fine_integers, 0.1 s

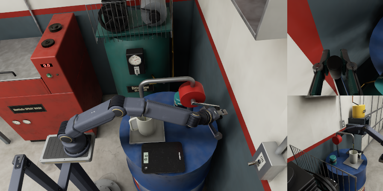R 829 60 228, 70 46 -54, -62 1 -79, 20. Camera 535 -539 1073, -6 66 -75, 100 -1 -9
82870,6005,22832,-16958,13495,-3693,2035

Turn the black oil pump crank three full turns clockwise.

77772,6013,16532,-17495,14425,-2681,1125
